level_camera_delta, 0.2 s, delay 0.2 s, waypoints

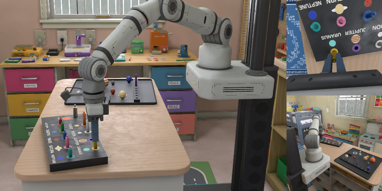R -153 485 1104, 0 100 0, -21 0 98, 10. Base. Camera 553, 0 30 95, 100 -1 0

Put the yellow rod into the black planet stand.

R500506500500500500514 B500500500
